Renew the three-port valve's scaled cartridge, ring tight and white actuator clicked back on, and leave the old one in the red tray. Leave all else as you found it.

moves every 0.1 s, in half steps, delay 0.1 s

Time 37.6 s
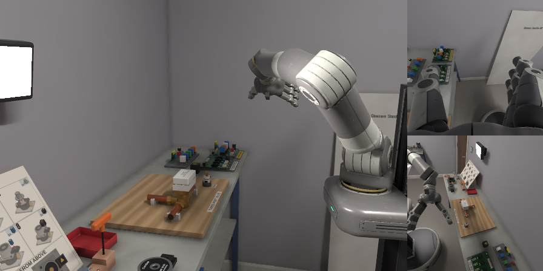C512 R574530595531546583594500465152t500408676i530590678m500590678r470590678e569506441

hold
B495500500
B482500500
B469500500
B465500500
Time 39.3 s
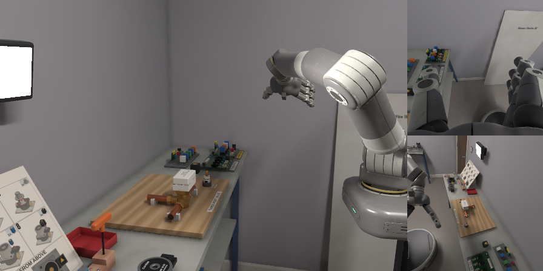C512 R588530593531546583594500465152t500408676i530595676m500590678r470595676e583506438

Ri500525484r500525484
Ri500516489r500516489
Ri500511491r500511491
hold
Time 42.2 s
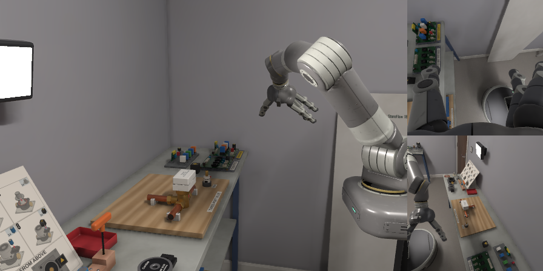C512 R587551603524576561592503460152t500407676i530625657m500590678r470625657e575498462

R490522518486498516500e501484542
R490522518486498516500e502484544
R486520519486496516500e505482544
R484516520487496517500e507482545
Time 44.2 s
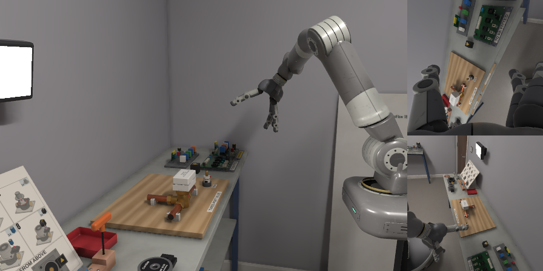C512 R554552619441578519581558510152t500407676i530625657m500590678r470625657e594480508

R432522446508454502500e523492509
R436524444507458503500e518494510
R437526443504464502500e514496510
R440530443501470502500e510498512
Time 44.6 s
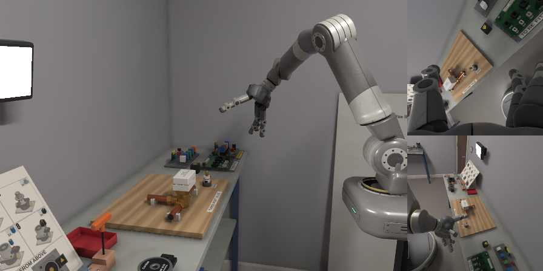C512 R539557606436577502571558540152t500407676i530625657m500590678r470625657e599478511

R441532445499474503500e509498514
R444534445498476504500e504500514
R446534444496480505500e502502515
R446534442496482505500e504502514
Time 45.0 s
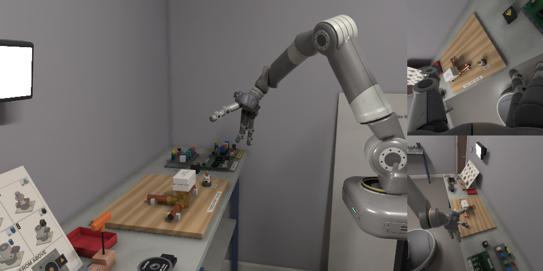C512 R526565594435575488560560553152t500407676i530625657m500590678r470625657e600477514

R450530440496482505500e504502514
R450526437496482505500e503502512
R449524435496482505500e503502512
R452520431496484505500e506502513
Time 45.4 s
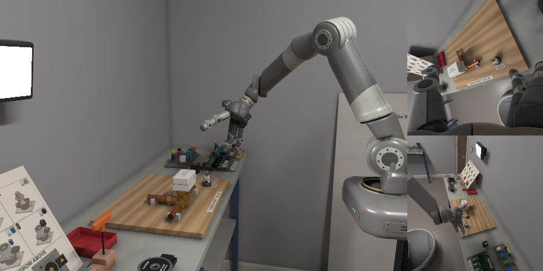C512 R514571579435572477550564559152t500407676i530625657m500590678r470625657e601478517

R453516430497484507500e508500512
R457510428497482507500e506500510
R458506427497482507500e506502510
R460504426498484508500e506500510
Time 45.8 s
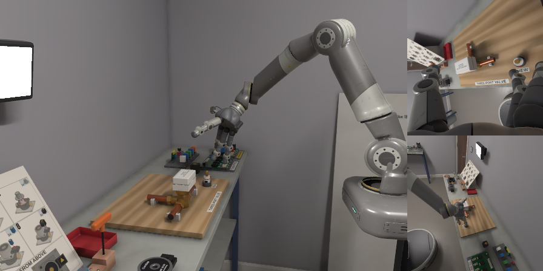C512 R504574563435569467539567563152t500407676i530625657m500590678r470625657e602478519

R464502425498484508500e509500511
R469500425499484506500e509500511
R474500429500484504500e510500508
R480500432502486503500e510498508
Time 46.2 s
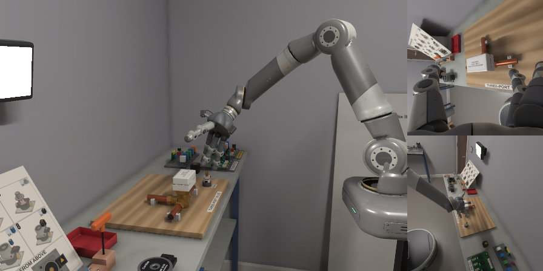C512 R495575544437565457526569567152t500407676i530625657m500590678r470625657e604478522

R485500436503486501500e513498509
R487498439504488500500e513498509
R489498445507488500500e515496505
R491498449510488501500e515496505
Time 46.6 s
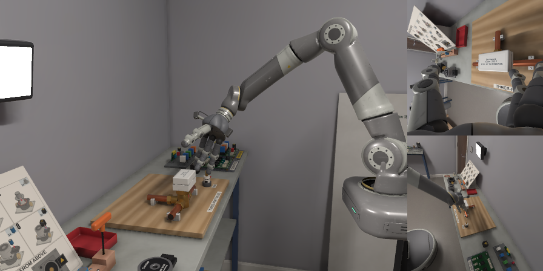C512 R492575532441566454520567571152t500407676i530625657m500592677r470625657e607478523

R492496446510490501500m500495502e515496505
R490494443509490499500m500488505e515496505
R487492439508490502500m500480509e513500509
R485490439506490506500m500473513e511500510
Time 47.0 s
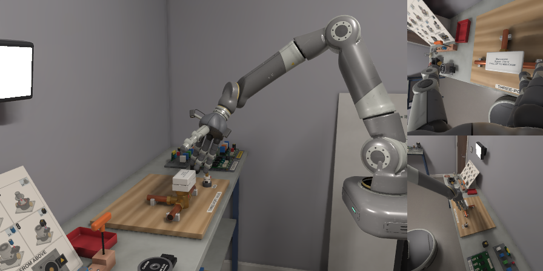C512 R491574523444571457514559579152t500407676i530625657m500607670r470625657e610476523

R481490441504492510500m500472513e510502515
R477490446503494512500m500480509e508504521
R479492456500496514500m500500501e507508526
R479490456497498514500m500507497e506510532
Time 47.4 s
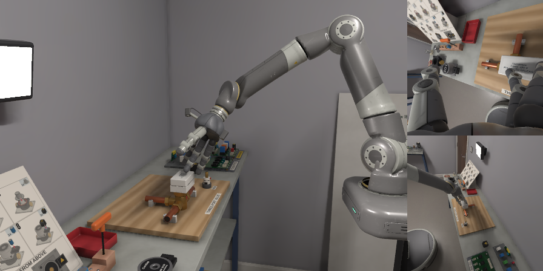C512 R487572510441569457506556583152t500407676i530625657m500583681r470625657e613476525

R478490455495500515500e506514536
R478488457494502516500m500504498e509516540
R481486462492506517500
R484482467489508516500
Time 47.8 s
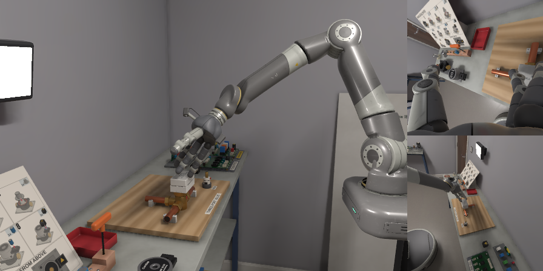C512 R482569501434560456500559581152t500407676i530625657m500590678r470626655e614479533

R488480470490508514500
R492476477491508513500
R498474482493510511500
R503472486493510511500
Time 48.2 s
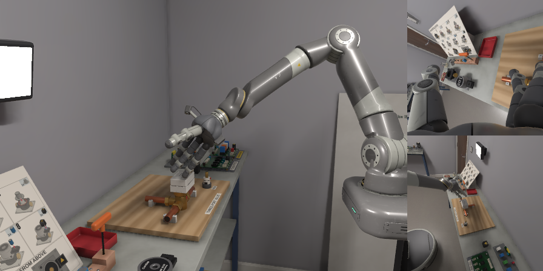C512 R479564495425551457499564577152t500407676i530625657m500591678r470625656e616483541

R505472490494510509500
R508472495497510507500
R513472499499510506500e526526541
R517474504503510505500e525530543
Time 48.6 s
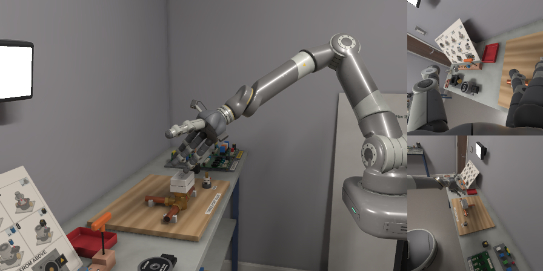C512 R481557493419545462501566575152t500407676i530625657m500591678r470625657e621488551

R516480514507510503500e522528538
R515488519508510502500e520524532
R514494522513508501500e517524527
R513500527516508499500e515522524
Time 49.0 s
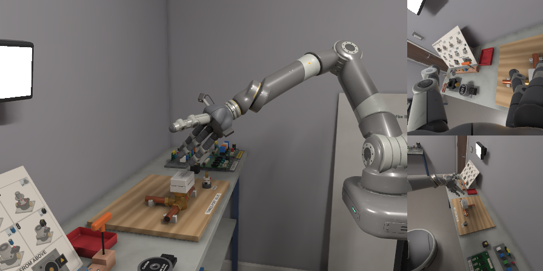C512 R484554497416545471506562578152t500407676i530625657m500591678r470625657e627493558

R511504533518508498500e512518519
R510506531518506498500e508514516
R511510533519506497500e507512515
R510512534519508497500e505512511
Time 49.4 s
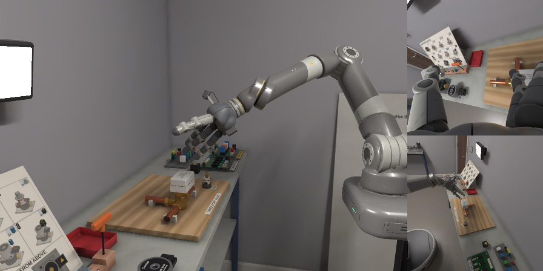C512 R487555505415550483512549587152t500407676i530625657m500591678r470625657e630498564

R510512534521508496500e504510510
R510510534521506496500e501508509
R510510534518504495500e503508508
R509512532518504495500e500508507
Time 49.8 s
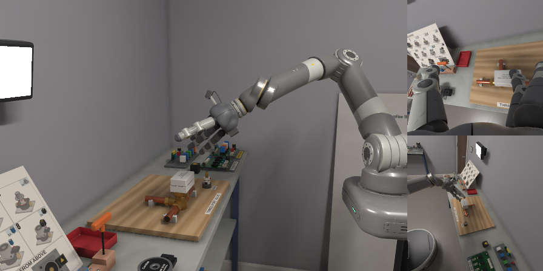C512 R490558513416554495517535592152t500407676i530625657m500591678r470625657e631501566

R509512532518506495500e499508506
R509510530518506495500e499506506
R508508528517504494500e499506506
R508508528516504495500e498506504
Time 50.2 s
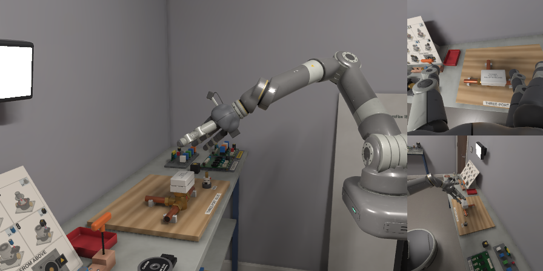C512 R492560519418557505521522595152t500407676i530625657m500591678r470625657e631502567

R509508525516504495500e498506504
R509506522514502496500e499504503
R507504522514502496500e499504503
R507504522511502495500e499504503
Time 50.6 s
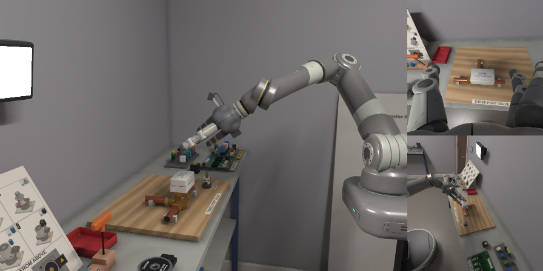C512 R493562525420558513523510597152t500407676i530625657m500591678r470625657e631504568

R507504519511502495500e499504503
R508502516510502496500e499504503
R506502513508502497500e498502501
R504502514508502497500e498502501
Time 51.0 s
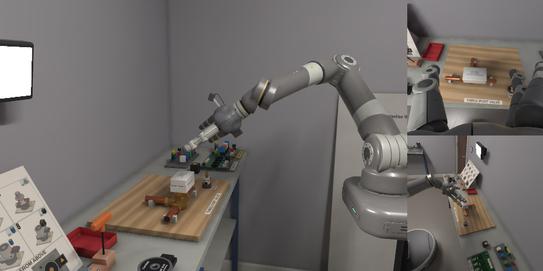C512 R495562530422560519525501597152t500407676i530625657m500591678r470625657e631505569

R505502511508502497500e498502501
R505502508506502498500e498502501
R504502507503502498500e498500501
R502500506503500498500e498500501
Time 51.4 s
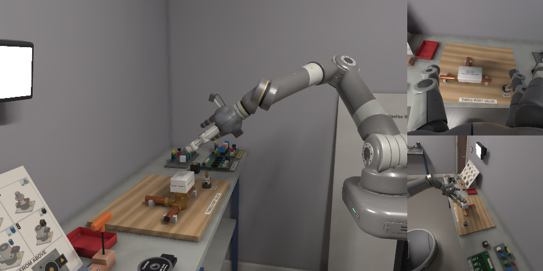C512 R496563532423560523526496597152t500407676i530625657m500591678r470625657e631506570

R500500504
hold
R501500502
hold
hold
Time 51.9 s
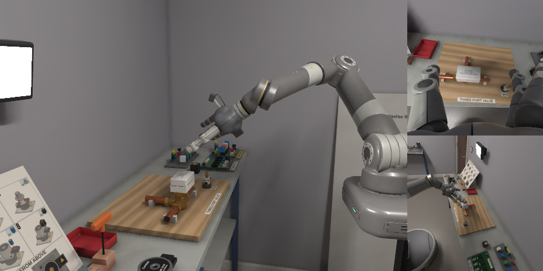C512 R496563533424560523526495596152t500407676i530625657m500591678r470625657e631506570

hold
R491516496500502500500t500508500m500492500
R481532496t500512500m500488500
R472544494t500511500m500489500e457516503
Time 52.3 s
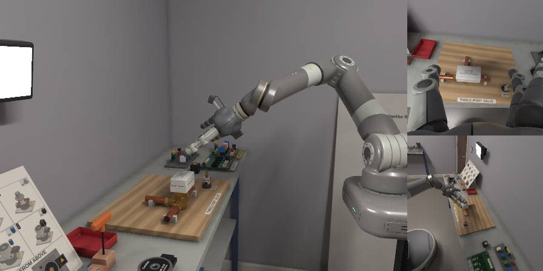C512 R494566532424560524527495596146t500414677i530625657m500583679r470625657e627506570

R471550495t500509499m500490499e452524507
R472552494500502500500t500508499m500496499e452524507
R475550494t500507500m500496500e457524506
R482548497t500501501m500496501e465526508
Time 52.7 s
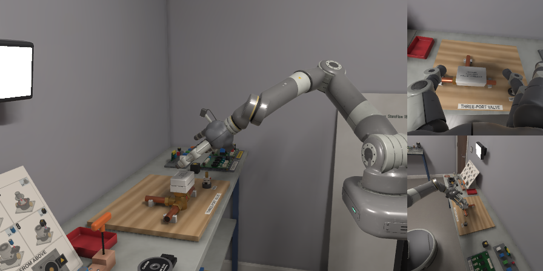C512 R489576531424560525527495596128t500423676i530625657m500575678r470625657e619510571

R487546501t500508503i500495504m500478502r500495504e472526508
R489538502t500501500i500501500m500498500r500499500e478524507
R494528502i500501500m500498500e487518506
R497514499t500499498m500509498r500503498e493510504
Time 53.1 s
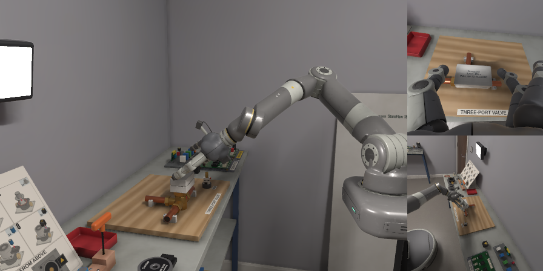C512 R486586531424560525528495596116t500427677i530624657m500566679r470623658e612516573

R500506500m500505499r500502499
hold
R500500500
Ri500501499
hold
R500500500t500506500m500496500
R500508500t500513500m500489500
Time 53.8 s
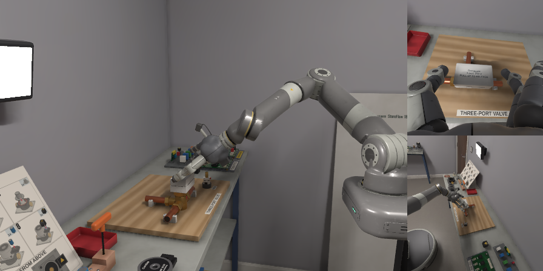C512 R485587531424560525528495596121t500427676i530623658m500571678r470625657e612517573

R500518500t500512500m500488500
R499522498m500488500
R500520500t500505500m500488500
R500518500t500504500m500489500
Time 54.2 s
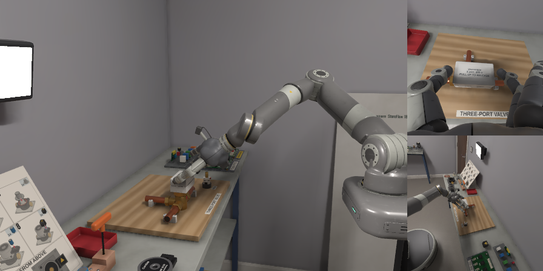C512 R485591531424560525528495596097t500438676i530623658m500558678r470625657e610519574

R499514498t500506500m500501500
R499512498t500506501i500499500m500483499r500497503
R499512498t500518500i500496503m500464495r500493506e497514507
Rt500528498i500493506m500448488r500493506
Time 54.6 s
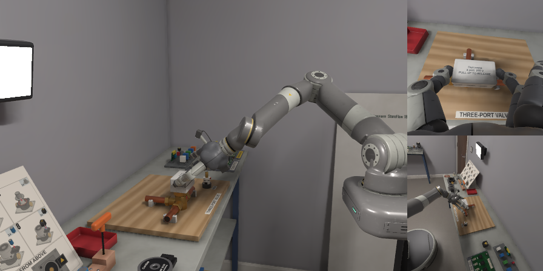C512 R485593531424560525528495596094t500440676i530623659m500557678r470625657e610520574

Ri500493505r500492506
Rt500533496i500495504m500448486r500492506
Ri500495504r500492506
Ri500493504r500492505
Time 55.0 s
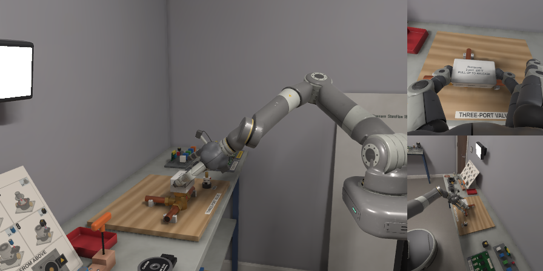C512 R485593532424560525527495596090t500440676i530612667m500554678r470614665e610521575

Ri500496502r500492505
Ri500497502m500447486r500492505
Ri500494503r500492505
R499504498
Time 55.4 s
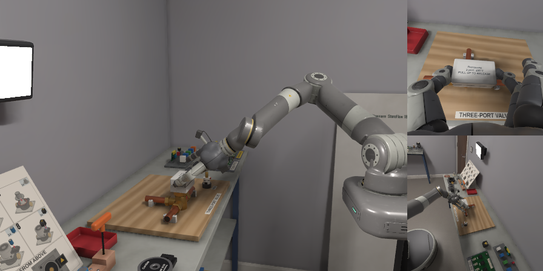C512 R485593532424560525528495596090t500441676i530607670m500554678r470605672e610521575

R499500498i500496502
R499494498i500496502r500498501
R499490498i500495502
R499486498
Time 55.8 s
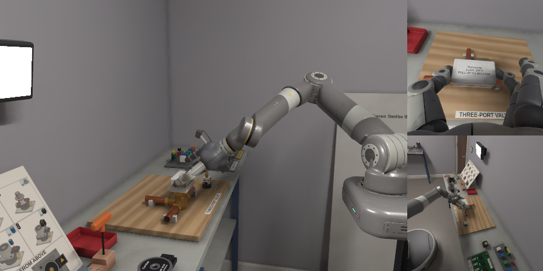C512 R485593532424560525528495596090t500441676i530601673m500554678r470600674e610520574

R501484497
R501484497i500497501r500499500
R499494498
R499496498
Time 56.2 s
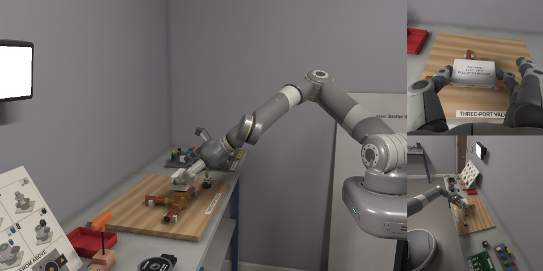C512 R485590531424560525528495596090t500440676i530595676m500554678r470599675e610519574

R502496499m500448486r500497501
hold
R500498500
hold
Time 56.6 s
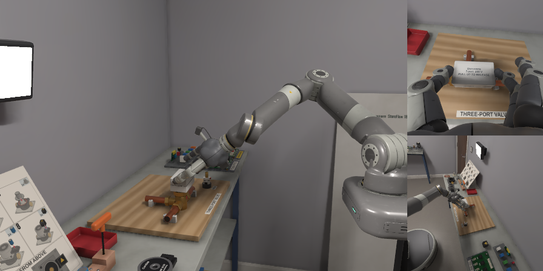C512 R485590531424560525528495596090t500440676i530594676m500553678r470596676e611518574

hold
R502482499
R499466503e514484496
R487462520e512492500
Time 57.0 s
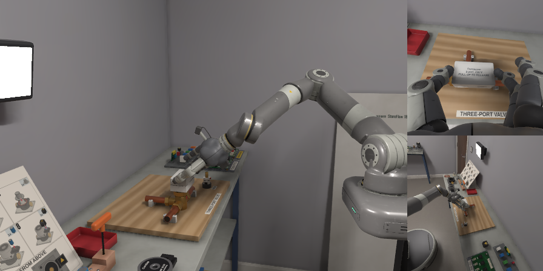C512 R485587531424560525528495596090t500440676i530594676m500553678r470596676e612516573

R470472543e508504505
R457492563e500522512
R452512573e492536517
R449520580e487542517
